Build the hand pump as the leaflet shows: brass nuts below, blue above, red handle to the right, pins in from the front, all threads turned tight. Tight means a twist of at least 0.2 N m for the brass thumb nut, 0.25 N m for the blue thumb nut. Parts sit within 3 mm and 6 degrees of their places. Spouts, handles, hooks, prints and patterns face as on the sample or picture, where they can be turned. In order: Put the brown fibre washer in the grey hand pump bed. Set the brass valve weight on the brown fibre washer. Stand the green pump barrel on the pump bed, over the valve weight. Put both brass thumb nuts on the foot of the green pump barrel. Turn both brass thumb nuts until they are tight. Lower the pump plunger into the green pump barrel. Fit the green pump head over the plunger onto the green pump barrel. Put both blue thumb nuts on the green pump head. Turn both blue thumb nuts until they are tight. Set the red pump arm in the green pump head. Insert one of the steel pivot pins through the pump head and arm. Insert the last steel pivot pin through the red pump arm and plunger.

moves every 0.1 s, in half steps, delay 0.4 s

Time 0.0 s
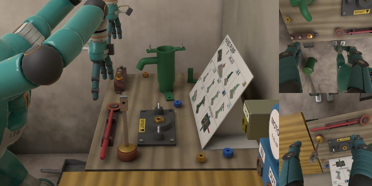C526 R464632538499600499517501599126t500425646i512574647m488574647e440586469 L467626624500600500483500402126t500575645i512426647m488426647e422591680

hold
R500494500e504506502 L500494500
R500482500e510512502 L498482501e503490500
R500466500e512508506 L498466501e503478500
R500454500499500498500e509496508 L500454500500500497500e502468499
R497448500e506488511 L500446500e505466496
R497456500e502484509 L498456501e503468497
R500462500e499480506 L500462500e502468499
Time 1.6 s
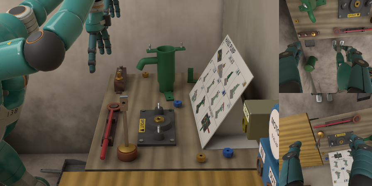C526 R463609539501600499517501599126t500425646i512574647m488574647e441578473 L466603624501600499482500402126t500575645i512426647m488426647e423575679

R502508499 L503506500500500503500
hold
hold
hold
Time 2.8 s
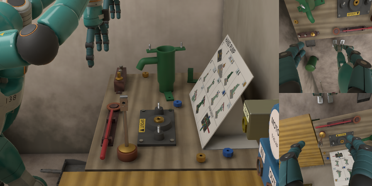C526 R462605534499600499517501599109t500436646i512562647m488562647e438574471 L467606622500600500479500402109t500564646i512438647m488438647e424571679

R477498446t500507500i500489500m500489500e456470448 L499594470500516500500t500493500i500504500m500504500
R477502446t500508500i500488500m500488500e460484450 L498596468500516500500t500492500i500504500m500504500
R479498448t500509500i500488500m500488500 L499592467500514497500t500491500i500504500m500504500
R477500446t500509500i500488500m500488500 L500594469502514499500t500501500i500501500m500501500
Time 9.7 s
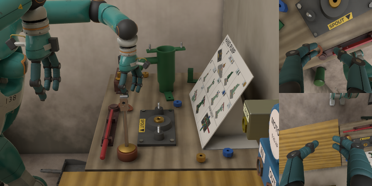C526 R437605476500600500517500599036t500473645i512526646m488526646e388566423 L483661586500600500448500414044t500531645i512471646m488470646e452602654

L498518523501470514500
L498518523501470514500
L498518523503470513500
L498518523503470513500
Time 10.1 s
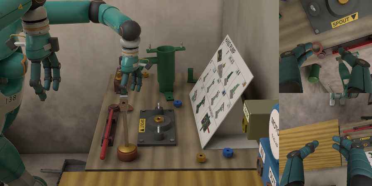C526 R437605477500600500517500599036t500473645i512526646m488526646e388566423 L482663588494600500460497408067t500543645i512458647m488458646e451603655

L498518523504470515500
L498518523506470513500
L498518520506470513500
L498516520507472515500
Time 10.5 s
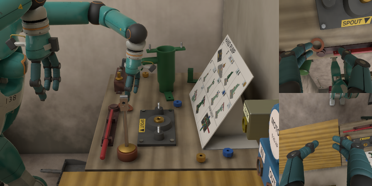C526 R437605477500600500517500599036t500473645i512526646m488526646e388566423 L482667593483599499483496402068t500543645i512458647m488458646e450605656

L497514518507476512500
L497512515506480511500
L499510511503486507500
L499506506503492503500
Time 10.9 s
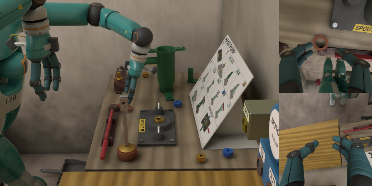C526 R437605477500600500517500599036t500473645i512526646m488526646e388566423 L481671598473596497506499400068t500543645i512458647m488458646e449607657

L500502503501496502500
hold
hold
hold
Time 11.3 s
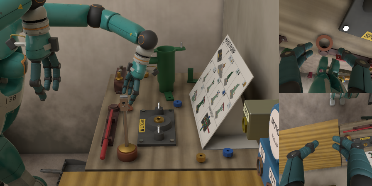C526 R437605477500600500517500599036t500473645i512526646m488526646e388566423 L480674601466594496521504402068t500543645i512458647m488458646e449609657

L498508501
L496516501500498500500
L493526501500496500500
L490534500
L488532502
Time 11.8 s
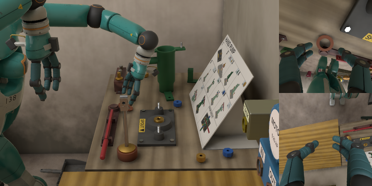C526 R437605477500600500517500599036t500473645i512526646m488526646e388566423 L480674602465594496523505403068t500543645i512458647m488458646e449609657

L492526499
L494516499
L496510498
hold
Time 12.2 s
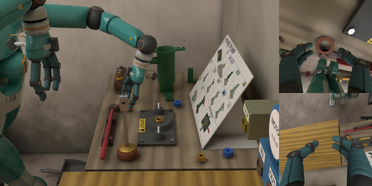C526 R437605477500600500517500599036t500473645i512526646m488526646e388566423 L479679602465594496525505403068t500543645i512458647m488458646e448611657

L500502500
Lt500496500i500504500m500504500
Lt500488500i500512500m500512500
Lt500488500i500512500m500512500
